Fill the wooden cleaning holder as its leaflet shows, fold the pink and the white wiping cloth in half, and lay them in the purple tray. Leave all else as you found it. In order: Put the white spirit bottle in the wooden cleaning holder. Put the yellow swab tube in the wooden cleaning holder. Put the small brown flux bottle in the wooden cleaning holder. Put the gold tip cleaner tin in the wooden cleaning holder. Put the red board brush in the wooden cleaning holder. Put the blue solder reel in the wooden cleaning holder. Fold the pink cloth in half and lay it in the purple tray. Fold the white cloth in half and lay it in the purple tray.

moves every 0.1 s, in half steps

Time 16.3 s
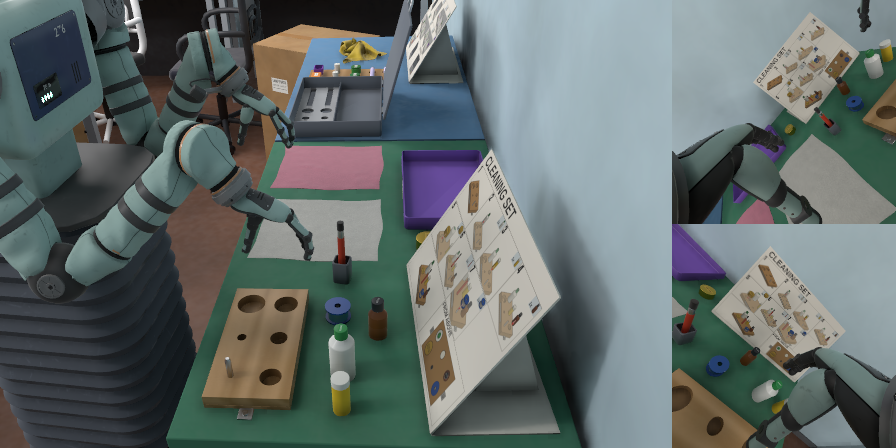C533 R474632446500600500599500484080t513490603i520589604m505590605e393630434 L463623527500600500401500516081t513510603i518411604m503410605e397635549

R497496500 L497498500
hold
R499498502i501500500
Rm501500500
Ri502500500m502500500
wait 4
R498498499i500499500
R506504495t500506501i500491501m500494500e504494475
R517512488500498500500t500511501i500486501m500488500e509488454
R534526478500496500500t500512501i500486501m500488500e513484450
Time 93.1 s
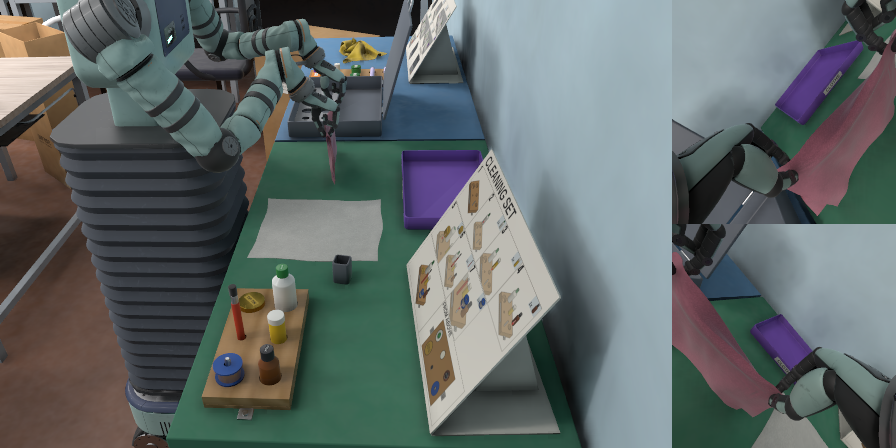C533 R493647591500600500600500500000t513532604i514544604m506538553e438626526 L497647640501600500402501520000t512468603i515455604m505462553e414619686

R524414475e534480501 L522414474
R528416469e530480503 L527416470502498501500
R531418466e533476500 L531418466
R534420465500498500500e548464486 L533418462
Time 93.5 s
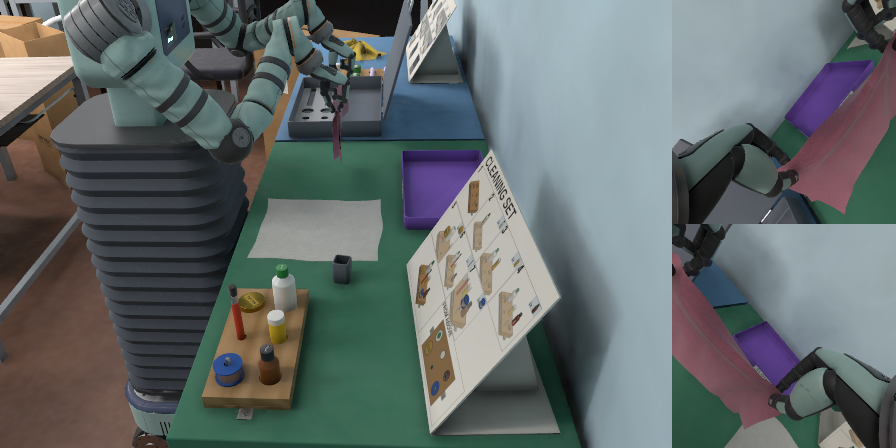C533 R499629585500600500600500500000t513532604i514544604m506538553e445621526 L504629634500600501402500519000t512468603i515455604m505462553e430616685

R535422464e562452471 L533422462
R533426462e565442464 L532424464
R531430466498500499500e561436458 L531428466
R522444474e549442464 L522446474
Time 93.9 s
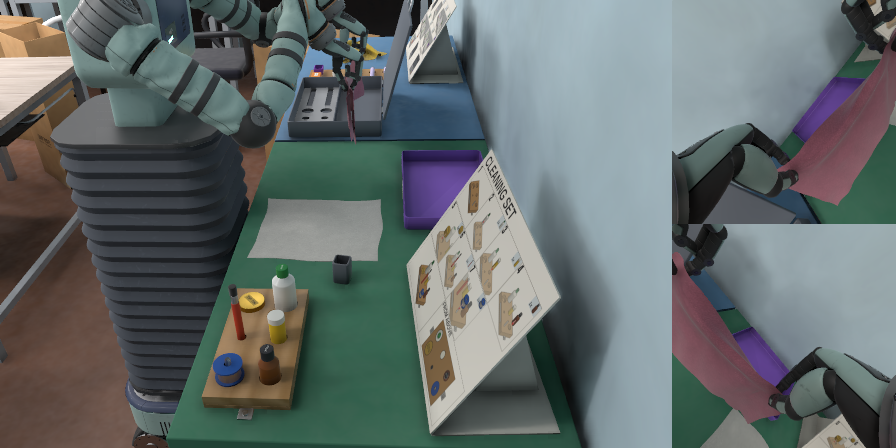C533 R506615578501600500600499501000t513532604i514544604m506538553e458609518 L511615627500600501402500519000t512468603i515455604m505462553e448609681

R513464482e533456472 L510464483498500499500
R503480492e516476485 L503480492
hold
hold
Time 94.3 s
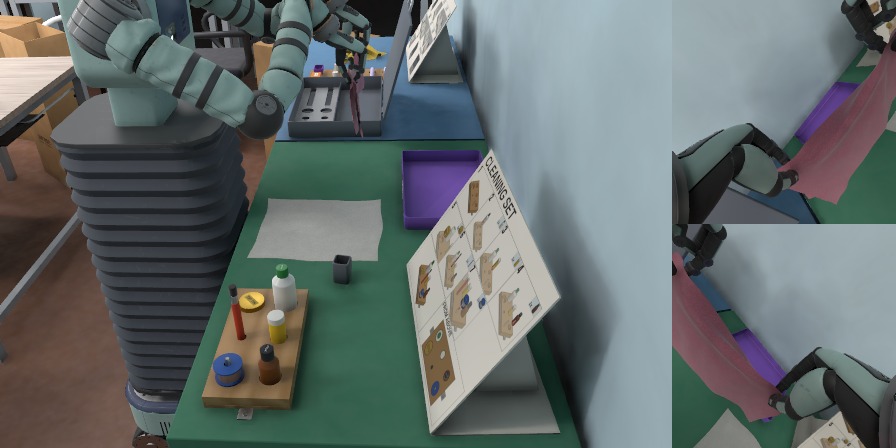C533 R508610576501600500600499501000t513532604i514544604m506538553e463603515 L512611625500600500402500519000t512468603i515455604m505462553e452606680

hold
R500498497
hold
R497504498e508494489 L498502496e504492511
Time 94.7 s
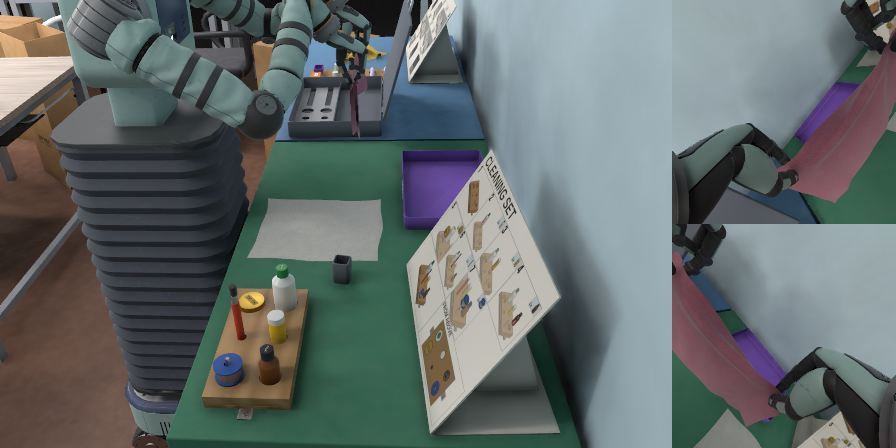C533 R508611576501600500600499501000t513532604i514544604m506538553e463603515 L513611625500600500402500519000t512468603i515455604m505462553e452606680

R497516498e516496482 L497514498e507484528
R500528497e514518488 L498530499e511486536
R498540499502500501500e508540496 L498542499499500502500e511496536
R498552499e504552498 L498550499e510504530
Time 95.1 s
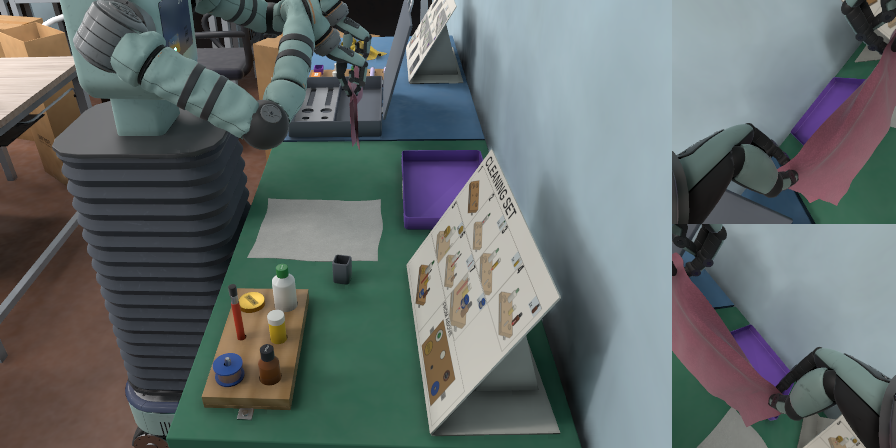C533 R508619576500600500600500501000t513532604i514544604m506538553e465607512 L513619625499600500402499519000t512468603i515455604m505462553e453604687

R500548497e506552499 L498548499e509508524
R498540496e509550502 L498538499500500500500e511512518
R497538498e508550503 L497538498e512516514
R497536498e509548504 L497536498e512516514
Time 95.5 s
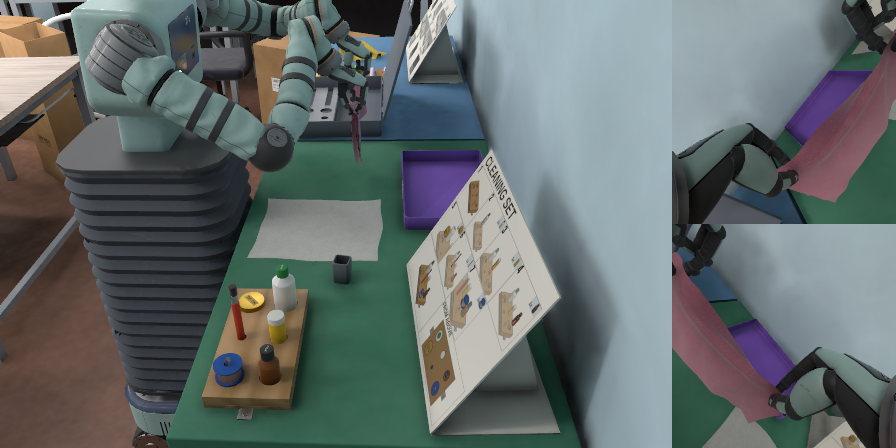C533 R508630576500600500600500501000t513532604i514544604m506538553e466619512 L513630625499600500402499519000t512468603i515455604m505462553e455607691

R498536499e510546503 L498536499e512516514
R498540499e510548503 L498538499e510516513
R497538498e514542498 L497538498e512514511
R497534498e527524488 L497534498e513510512
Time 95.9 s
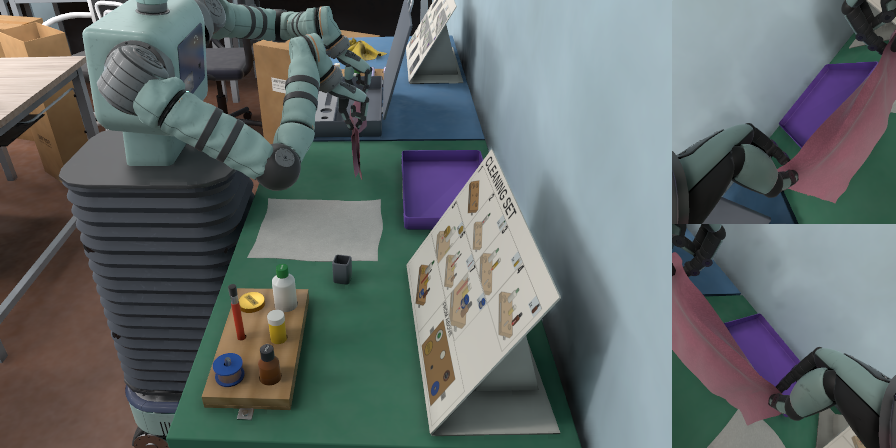C533 R509639576500600500600500501000t513532604i514544604m506538553e469629512 L513639625499600500402499519000t512468603i515455604m505462553e458610695

R496526499e540502480 L497524498e515506514
R496512499e544478475 L496512499e513494510
R497498498e528466479 Le507486508
Re510478490 L497494498
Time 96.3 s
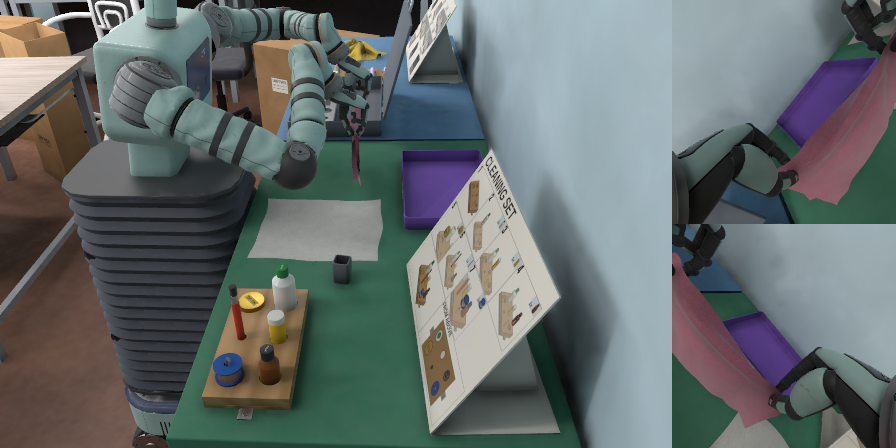C533 R509641576501600500600499501000t513532604i514544604m506538553e477626507 L513642625499600500402499519000t512468603i515455604m505462553e460609697

hold
hold
hold
hold
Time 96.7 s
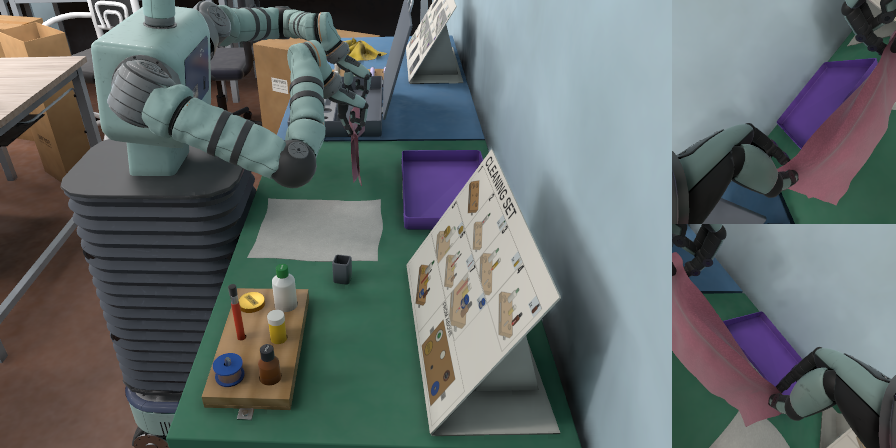C533 R508641576500600500600500501000t513532604i514544604m506538553e477625507 L512641625499600500402499519000t512468603i515455604m505462553e460608697

hold
L498498499501500498500
hold
hold
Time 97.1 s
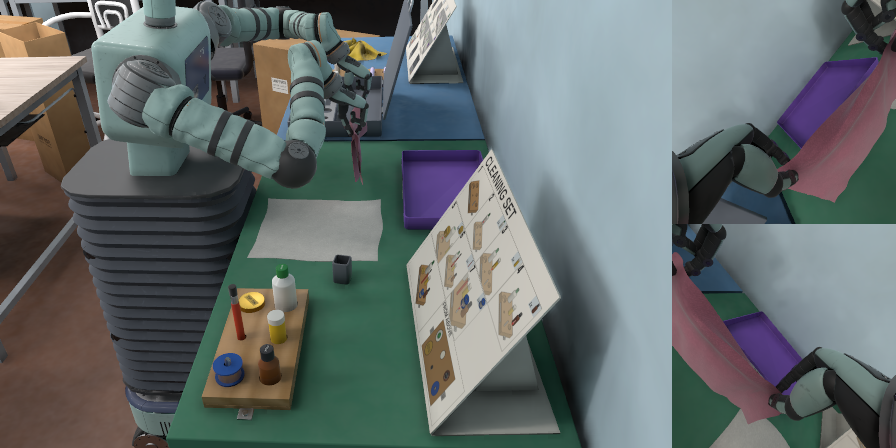C533 R508641576500600500600500501000t513532604i514544604m506538553e477625507 L513642625500600500402500519000t512468603i515455604m505462553e460609697

hold
hold
hold
hold
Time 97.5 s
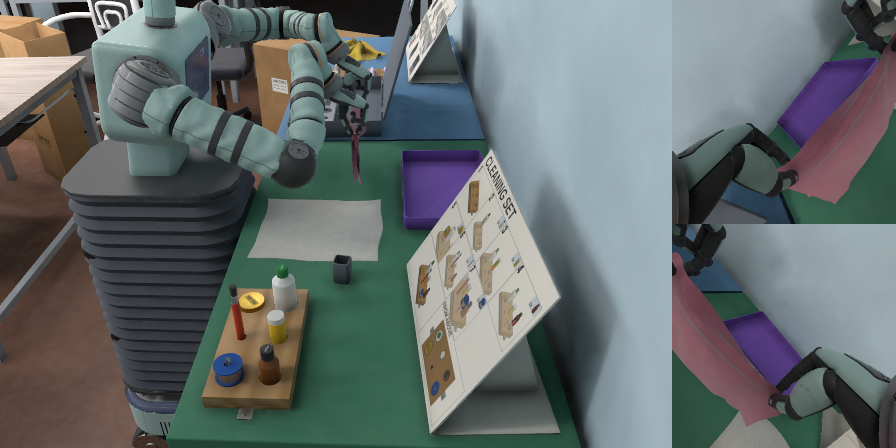C533 R508642576500600500600500501000t513532604i514544604m506538553e477625507 L513642625500600500402500519000t512468603i515455604m505462553e460609697

hold
hold
hold
hold
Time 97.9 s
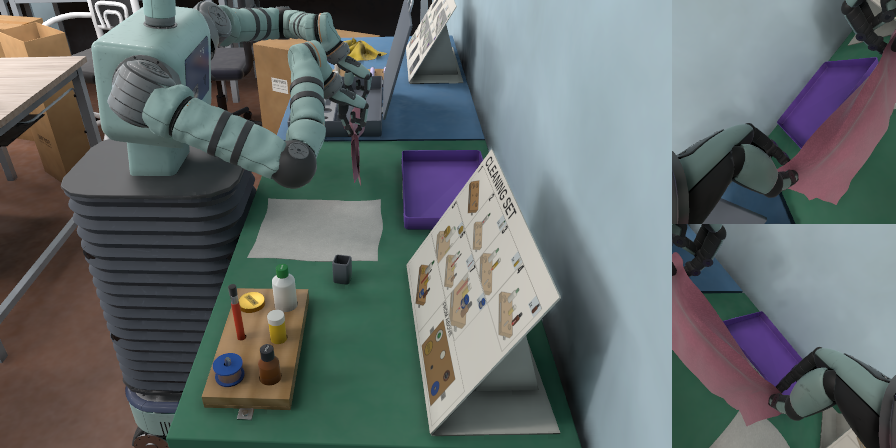C533 R508642576500600500600500501000t513532604i514544604m506538553e477625507 L513642625500600500402500519000t512468603i515455604m505462553e460609697

hold
R508500486 L507500488
R522502474 L520502473
R540506453500498500500 L540506453
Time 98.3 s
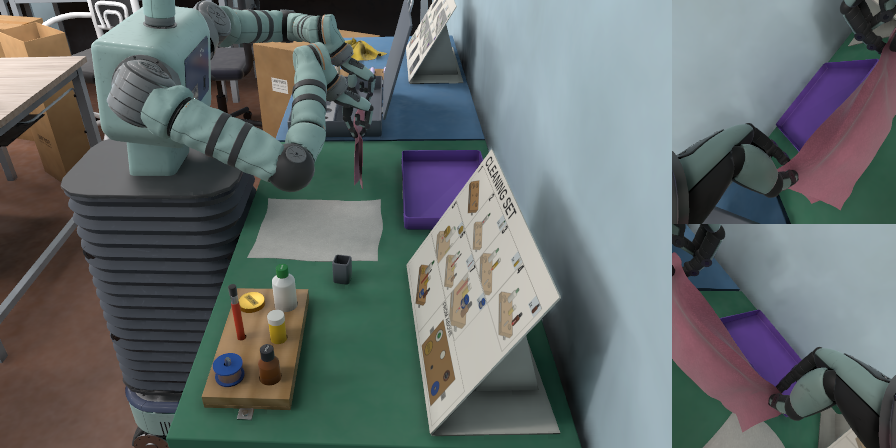C533 R512642572500600500600500501000t513532604i514544604m506538553e476626505 L516642621500600500402500519000t512468603i515455604m505462553e463610694

R557512438 L557510438500498500500
R566514432 L565512434
R570516437500498497500 L568514436500498497500
R569518452499498494500 L568518453498498493500
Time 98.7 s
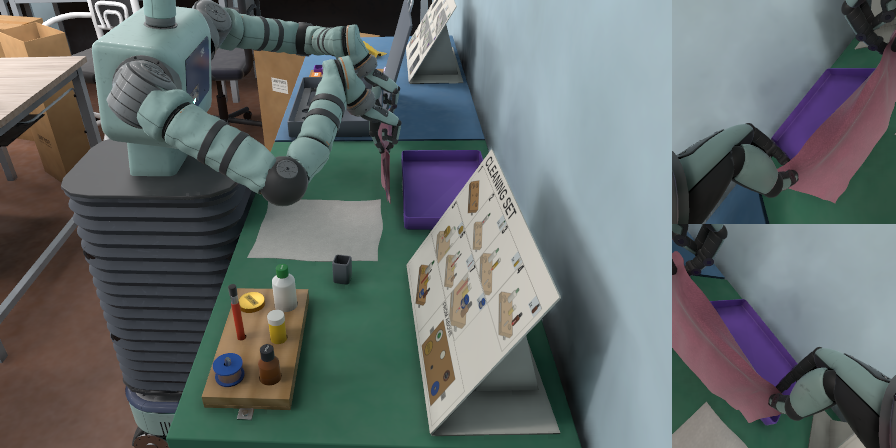C533 R527646558500600500600500503000t513532604i514544604m506538553e473628495 L531646607500600500402500517000t512468603i515455604m505462553e475616680

R567520468502500491500 L567522470498500489500
R565524484501500486500 L566526485498500486500
R565528494500500483500 L566528492496500482500
R565530496502500481500 L568530496497500480500
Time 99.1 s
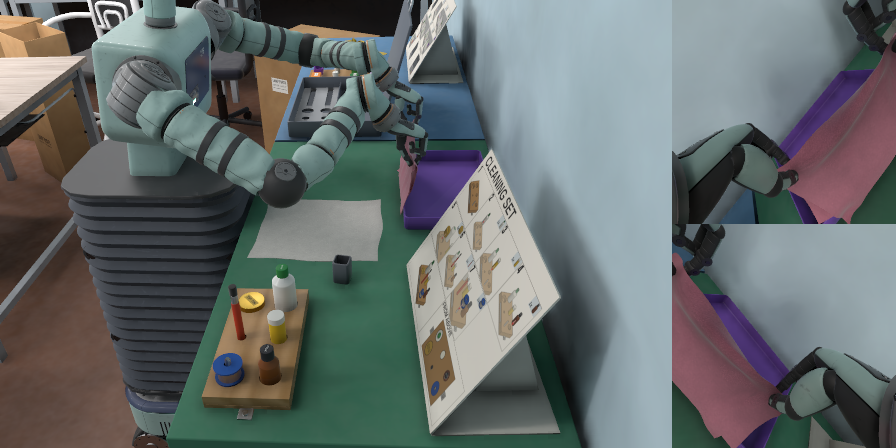C533 R543652555510600500599490503000t513532604i514545604m506538553e472629495 L546652604510600499402510517000t512468603i515455604m505462553e478621671

R565530496502500481500 L567530498497500480500
R562532497500500483500 L562532497496500482500
R558534499501500486500 L560536497496500485500
R551538498501500486500 L554540498498500483500
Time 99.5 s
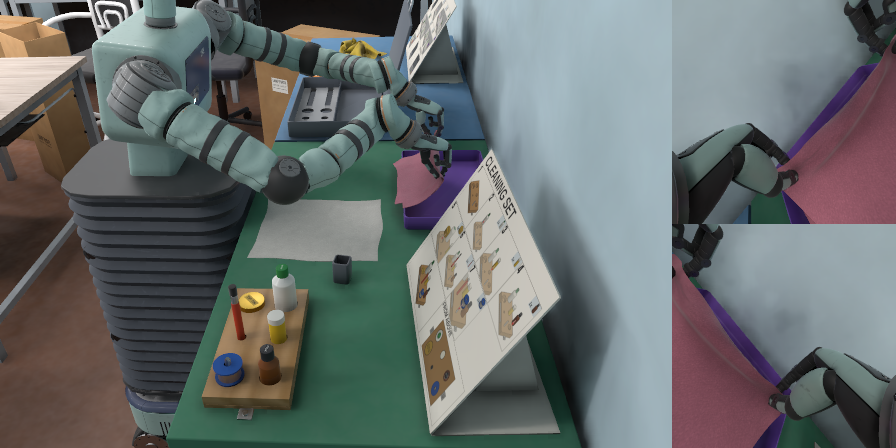C533 R557660554521598500598479503000t513532604i514545604m506538553e473629498 L561661603521598497404521517000t512468603i515455604m505462553e479626665

R547544498500500483500 L548544499498500483500
R543546500502500481500 L544546498498500483500
R541548498502500481500 L544548498497500480500
R541548498502500481500 L544548498497498480500
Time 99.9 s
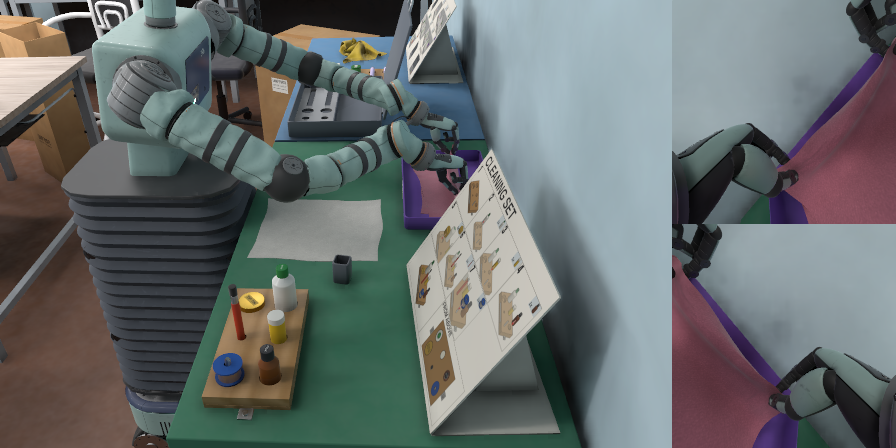C533 R567670553532595500595468503000t513532604i514545605m506538553e473631504 L570670602531595495407532517000t512468603i515455604m505462553e480630659

R541546498502500484500 L541546498498498483500
R533538500501500488500 L533538500497500488500
R522526501502500491500 L523528500497500490500
R509512502 L512514501499500494500
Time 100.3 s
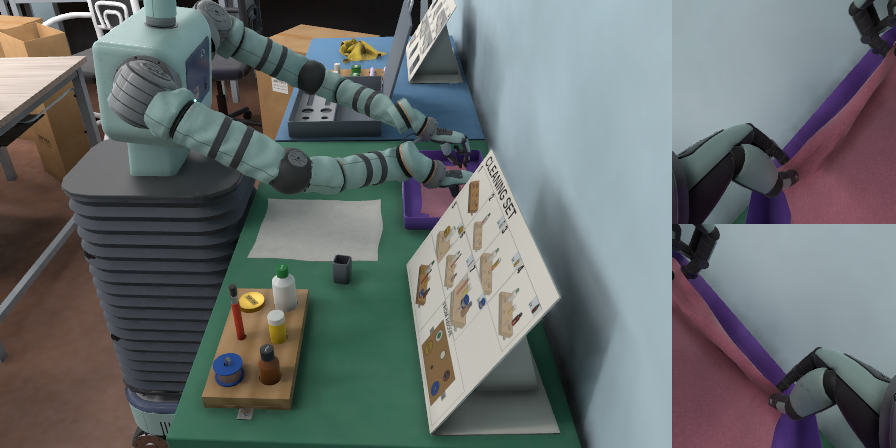C533 R575679552540592501591460503000t513532604i514545605m506538553e474631512 L579679601540591493410541516000t512468603i515455604m505462553e480634650

R499502502500500497500
hold
hold
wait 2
R497496500 L497496500
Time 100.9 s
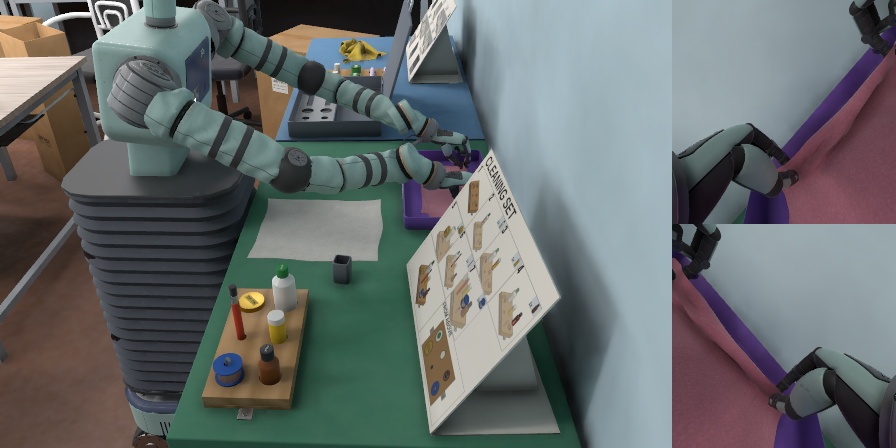C533 R575679553541591501591459503000t513532604i514545605m506538553e474632513 L579680602540591493410541516000t512468603i515455604m505462553e480634650

L496496502
hold
hold
R497496500
hold
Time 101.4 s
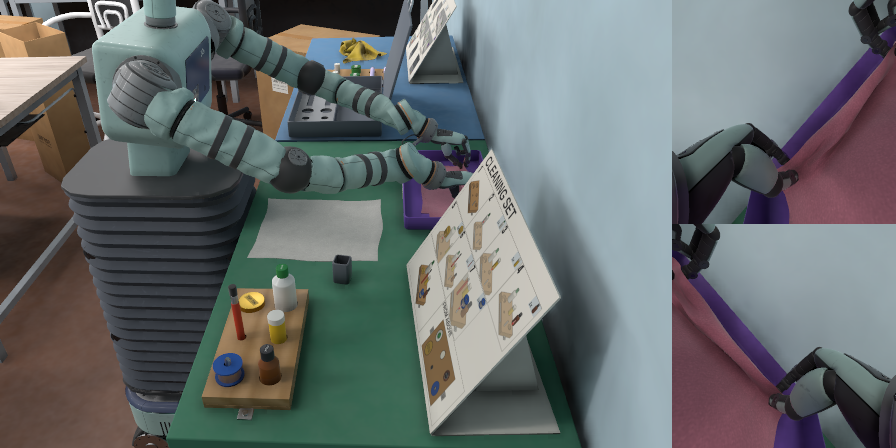C533 R575679553541591501591459503000t513532604i514545605m506538553e474631513 L579680602540591493410541516000t512468603i515455604m505462553e480634650

Lt501496499i500503499
L497494500t501504501i499495501m500500502
Lt500512501i498487501m500500505
Lt500515501i498484501m500501505
Lt500512501m500501504
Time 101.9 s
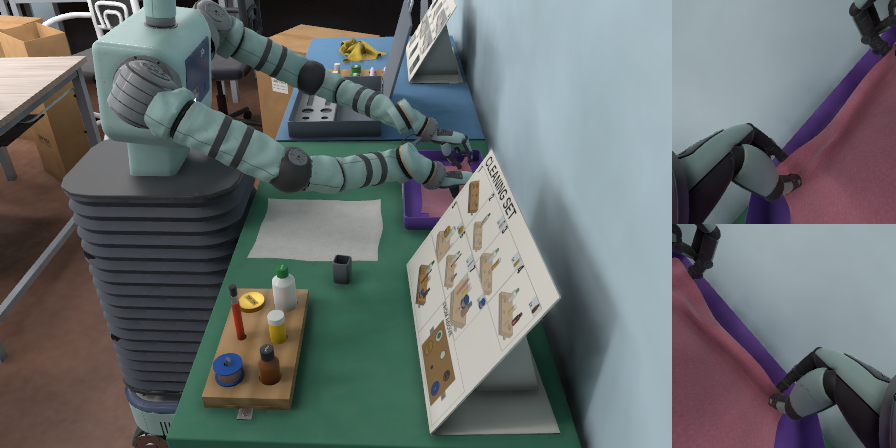C533 R575679553541591501591459503000t513532604i514545605m506538553e474631513 L579679602540591493410541516010t512476604i513445605m505462557e480634650

Lm500500502
L498486499m500500502
L498472499m500500502
L487452500500502503500m500500502e508476523
